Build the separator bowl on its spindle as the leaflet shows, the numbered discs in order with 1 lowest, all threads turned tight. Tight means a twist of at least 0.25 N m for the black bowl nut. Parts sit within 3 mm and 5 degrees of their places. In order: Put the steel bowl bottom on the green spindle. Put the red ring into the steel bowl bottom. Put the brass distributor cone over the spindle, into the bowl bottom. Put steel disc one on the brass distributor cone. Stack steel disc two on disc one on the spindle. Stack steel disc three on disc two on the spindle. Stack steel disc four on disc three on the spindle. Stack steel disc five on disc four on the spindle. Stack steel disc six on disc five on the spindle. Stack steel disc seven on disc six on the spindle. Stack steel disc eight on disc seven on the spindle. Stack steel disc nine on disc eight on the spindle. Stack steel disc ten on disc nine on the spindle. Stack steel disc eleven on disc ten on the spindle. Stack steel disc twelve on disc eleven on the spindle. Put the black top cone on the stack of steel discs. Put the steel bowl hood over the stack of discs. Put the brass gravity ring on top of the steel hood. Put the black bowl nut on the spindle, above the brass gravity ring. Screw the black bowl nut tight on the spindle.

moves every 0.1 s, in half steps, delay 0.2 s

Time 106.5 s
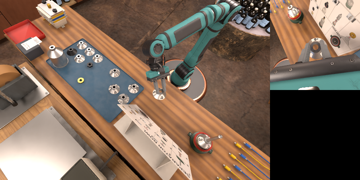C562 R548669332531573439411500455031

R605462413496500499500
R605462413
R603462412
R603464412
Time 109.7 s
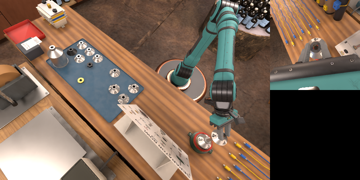C562 R613663276531571437411500455031

hold
R499504506
hold
hold
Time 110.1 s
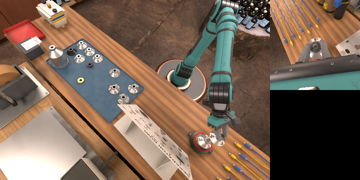C562 R613667276532571437411500455031

R499514504507500504500
R500532502513500507500
R500554500515500507500
R502568500511500506500
R502576502
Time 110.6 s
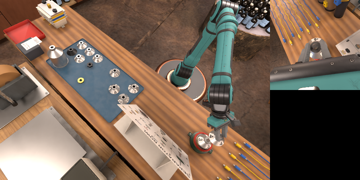C562 R613670276530573439411500455031

R502576502
R501576504
R502572502
R502558502
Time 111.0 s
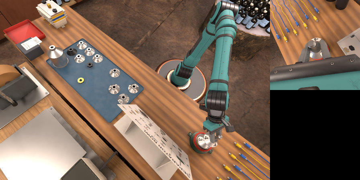C562 R613682276529577443411500455031

R502536502
R500516502
hold
hold
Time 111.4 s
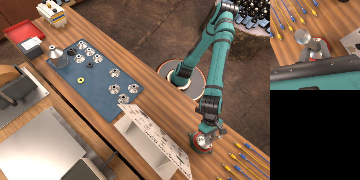C562 R613693275528577443411500455031

hold
R501498504500500500524
hold
hold
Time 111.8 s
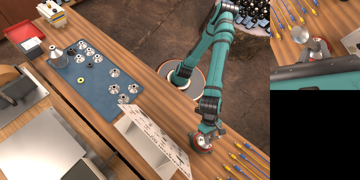C562 R613694275529577443411500455031

hold
R495496513
R484492534
R464488562
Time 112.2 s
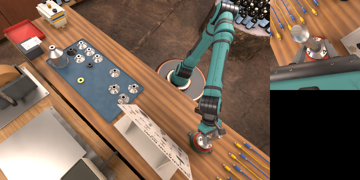C562 R613694276529577443411500455055

R443486589500502500500
R424490602500506500500
R410496601500508500500
R399500596500510500500
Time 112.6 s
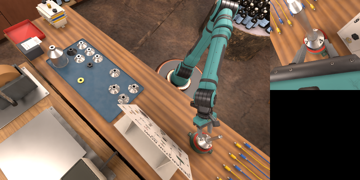C562 R606693286528577443410500456055

R393500594500512500500
R391502592500512500500
R390502592502512502500
R390504591502512502500
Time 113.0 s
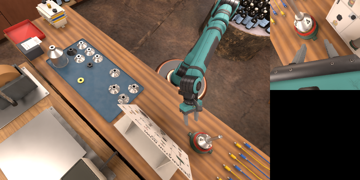C562 R590693302526576441408501461055

R390504591502512500500
R390502591500512500500
R391502590500512500500
R391504590500512502500
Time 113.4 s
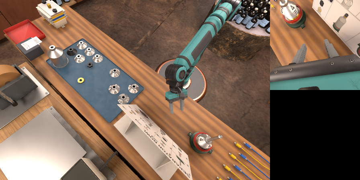C562 R571694318522576439406501467055

R390504589502514502500
R390504591502514502500
R390504590502512500500
R390504590500512500500
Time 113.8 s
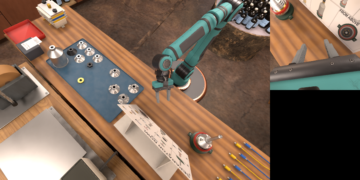C562 R552694333517576438403500474055

R389504590500512500500
R390504591500512502500
R389504591502512502500
R391504591502512502500
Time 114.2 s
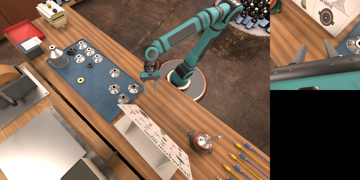C562 R534695348513576437402501480055

R390504591502514500500
R390504591500514500500
R389504592500512500500
R390504589500512502500
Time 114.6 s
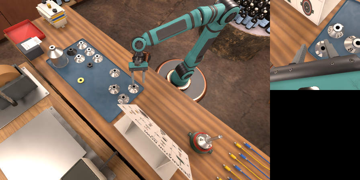C562 R515696363509576436401501487055

R389504590500512502500
R390504589500512502500
R390504590502512500500
R389504590502512500500
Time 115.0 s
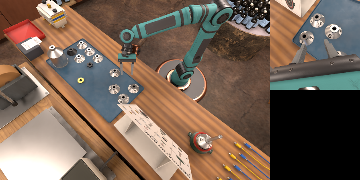C562 R496697379504576435400500494055

R390504590502512500500
R391504590500512502500
R392504590501512502500
R393504589501514502500
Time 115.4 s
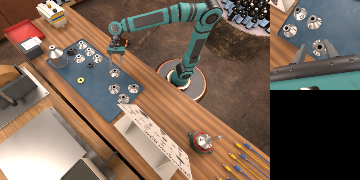C562 R477698394500577436400501501055

R394502590500514500500
R392502589500512500500
R394502589500512500500
R392504589501512502500
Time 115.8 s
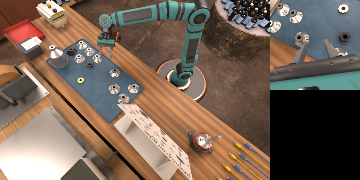C562 R459699410495576436400501508055

R393502589501512502500
R394502589501512502500
R394502587500512500500
R393502588500512500500
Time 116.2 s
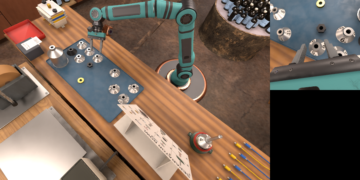C562 R440700425491577436401501515055

R394502590500512500500
R397508586499512503500
R403514583499512503500
R422522566499510503500
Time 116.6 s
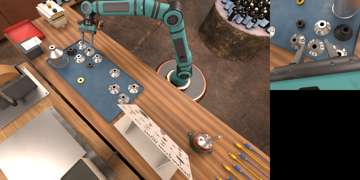C562 R421701440487577437402501521055

R448530543
R474528522
hold
hold
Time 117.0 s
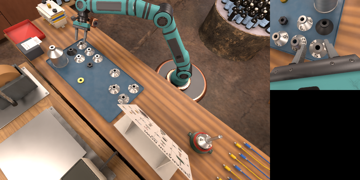C562 R408705451484576437403501526055

hold
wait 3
R505496497
hold
R504496495
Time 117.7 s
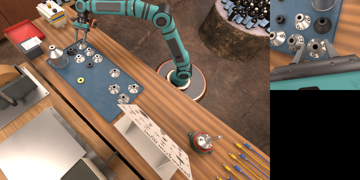C562 R407707451483576437404500526055

hold
R503498498
hold
hold
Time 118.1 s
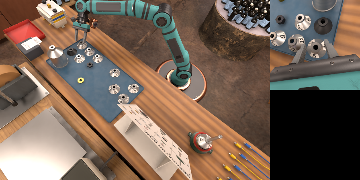C562 R408707451483576437404500526055

R503504501
R503512498
R503518498
R503516498
hold
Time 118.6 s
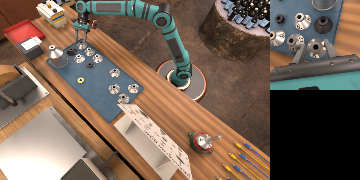C562 R408708451483576437404500526055

R503502501
hold
R503498501502502499460
R502496499502502499460
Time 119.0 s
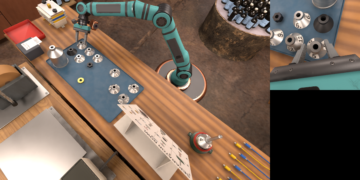C562 R408710451483576437403500526055

R503496498500500500460
R502498499500500500490
R503496501500500500490
R503496501500500500490
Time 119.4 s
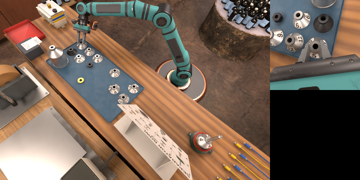C562 R408711451483576438404501527031

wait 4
R503472498
R508446493
R525420480500498500500
R547410462500494500500
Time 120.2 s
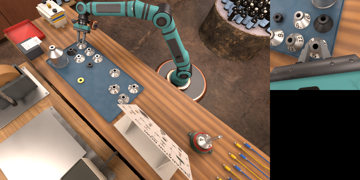C562 R408709451483576438404501527031

R578422435498492501500
R604440412498488501500
R621456397498486501500
R629462390498486501500
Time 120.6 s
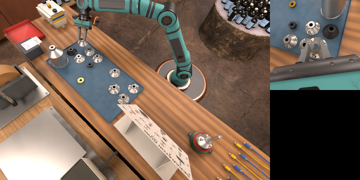C562 R416696443485576437403501524031

R631466391498486501500
R633468391498486501500
R632468391499484498500
R631468392499484498500
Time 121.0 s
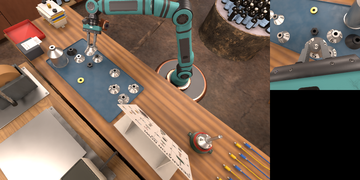C562 R438690425489575435401500516031

R631466390497484499500
R631466390498484501500
R632466390498484501500
R632466391498486501500
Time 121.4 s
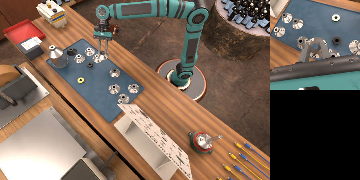C562 R460685406495575434400500507031

R631466391497486499500
R631466392498486499500
R630466392498484499500
R629468391498484500500
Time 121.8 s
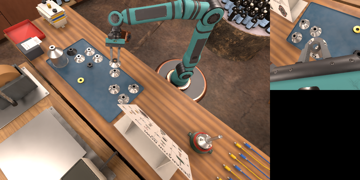C562 R482680388501574433400500499031

R631466390498484500500
R631466390498486500500
R631466391498486498500
R630466390498486498500
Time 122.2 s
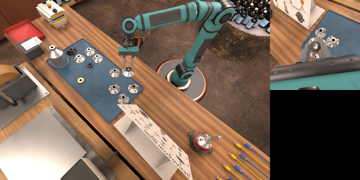C562 R504675369506574433400500490031

R630466391498484498500
R632466390498484500500
R630468391498484500500
R631466391496486500500
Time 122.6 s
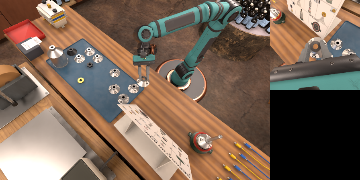C562 R526670350512573433402500482031

R629466391496486498500
R629466390496484498500
R631466390498484498500
R629466390498484498500
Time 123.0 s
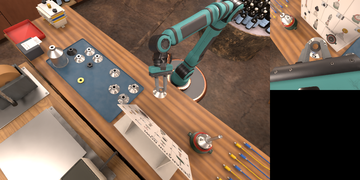C562 R548665332518573434403500474031

R630466391498486498500
R631466392496486500500
R630466390496484500500
R631466393496484500500
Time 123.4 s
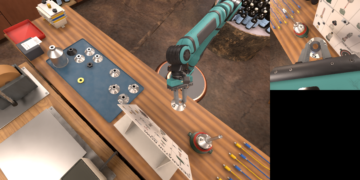C562 R569660313524572435406500466031

R628468393498486498500
R624474395498488498500
R618480400
R611488407
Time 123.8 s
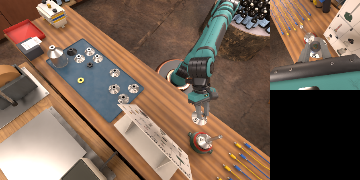C562 R591655295529572437409500458031

R593504423
R572520439498498500500
R544534462
R522538480
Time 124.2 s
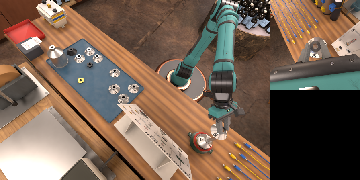C562 R609654280531572437410500456031

R509526496
R502512500
hold
hold
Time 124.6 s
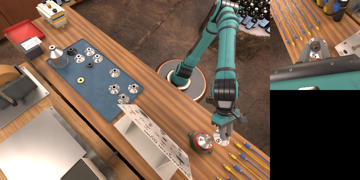C562 R613660276532571437411500455031

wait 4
R499496506
R498496508
hold
hold
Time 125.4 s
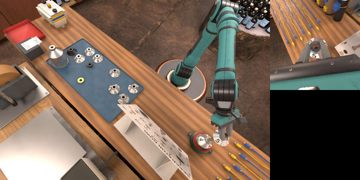C562 R613661276531571437411500455031

hold
R500510502
R499520504
R499526506
R498524508
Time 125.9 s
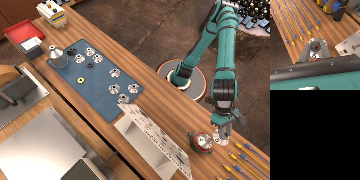C562 R613661276531571437411500455031

R501522506
R501520504
hold
R499504506
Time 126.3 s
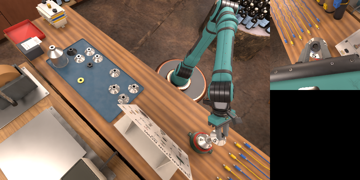C562 R613666276532571437411500455031

hold
hold
R499514504507500504500
R502532502513500507500
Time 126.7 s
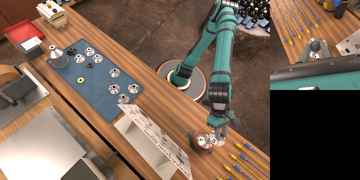C562 R613668276532571437411500455031

R502554500515500507500
R502566500
R502572500506500503500
R502568502
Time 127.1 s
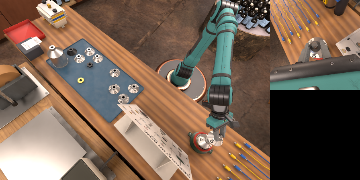C562 R613672276530575441411500455031

R502566502
R502562502
R502550502
R502532502
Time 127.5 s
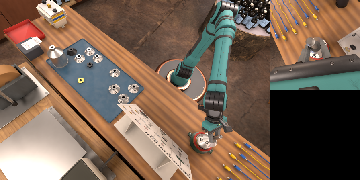C562 R613685276529577443411500455031

R502516502
hold
hold
R502496502
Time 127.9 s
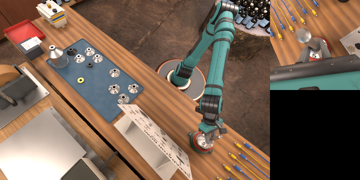C562 R613692276529577443411500455031

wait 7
R502496502500500500524
hold
hold
R499498504
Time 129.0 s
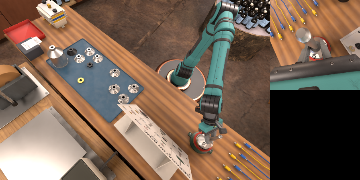C562 R613692276528577443410500455041

hold
R493496517
R481494537
R461490566
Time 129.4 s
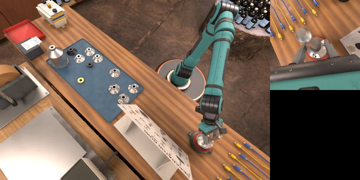C562 R613692276528577443411500455055

R438490590
R417492598
R399496595
R388500587
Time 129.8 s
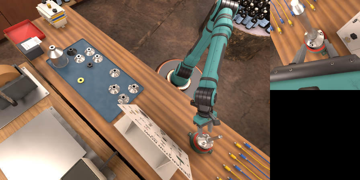C562 R606691287529577443411500455055

R384504584
R383506582500502500500
R383506581
R381504581
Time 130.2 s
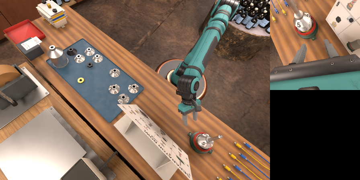C562 R587691302529577443411500455055

R381504581
R381506580
R381506580
R381506580
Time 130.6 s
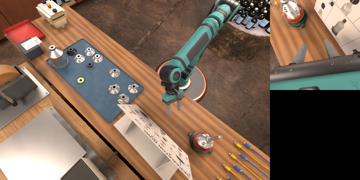C562 R567692315529576442410500456055

R379506579
R381504580
R381506580
R381506580
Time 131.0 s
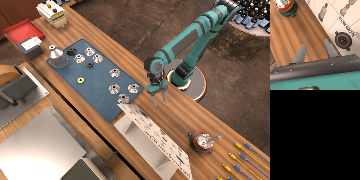C562 R547693329529576442410500456055

R381506580500502500500
R380506579
R380506579
R380506580
